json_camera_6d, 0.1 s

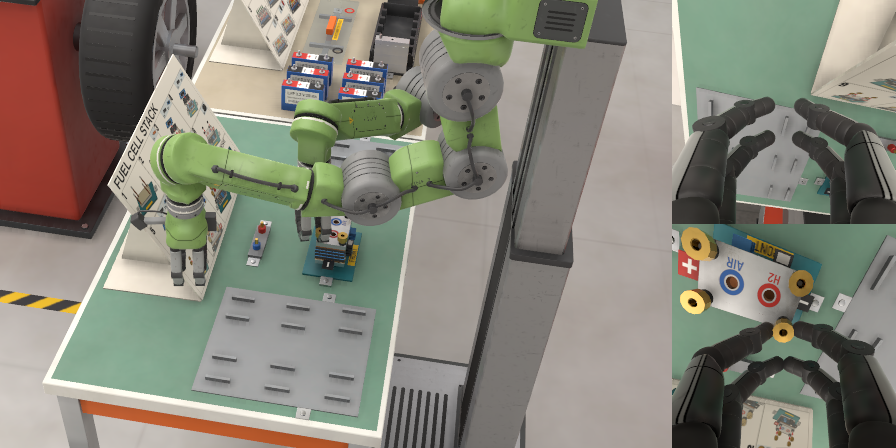R -47 14 1763, -5 74 67, 20 67 -72, 15, tips 18 -15 147, 18 15 147, -18 6 143, -18 -8 144. L -254 84 1623, -4 74 67, -5 -68 74, 17, tips 18 17 147, 18 -16 147, -18 -16 147, -18 16 147. Base. Camera 1296, 5 -74 -67
{"right": {"position": [-0.047, 0.014, 1.763], "rotation": [0.979, -0.099, 0.177, 0.198, 0.668, -0.718], "gripper": 0.015, "thumb": [0.018, -0.015, 0.147], "index": [0.018, 0.015, 0.147], "middle": [-0.018, 0.006, 0.143], "ring": [-0.018, -0.008, 0.144]}, "left": {"position": [-0.254, 0.084, 1.623], "rotation": [-0.998, 0.002, -0.068, -0.051, -0.675, 0.736], "gripper": 0.017, "thumb": [0.018, 0.017, 0.147], "index": [0.018, -0.016, 0.147], "middle": [-0.018, -0.016, 0.147], "ring": [-0.018, 0.016, 0.147]}, "base": [0.000, 0.000, 0.000]}

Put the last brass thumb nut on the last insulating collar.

{"right": {"position": [-0.045, 0.009, 1.771], "rotation": [0.950, 0.242, -0.200, -0.310, 0.630, -0.712], "gripper": 0.000, "thumb": [0.018, -0.004, 0.143], "index": [0.018, 0.002, 0.142], "middle": [-0.018, 0.002, 0.142], "ring": [-0.018, -0.005, 0.142]}, "left": {"position": [-0.254, 0.084, 1.623], "rotation": [-0.998, 0.002, -0.068, -0.051, -0.675, 0.736], "gripper": 0.017, "thumb": [0.018, 0.017, 0.147], "index": [0.018, -0.016, 0.147], "middle": [-0.018, -0.016, 0.147], "ring": [-0.018, 0.017, 0.147]}, "base": [0.000, 0.000, 0.000]}
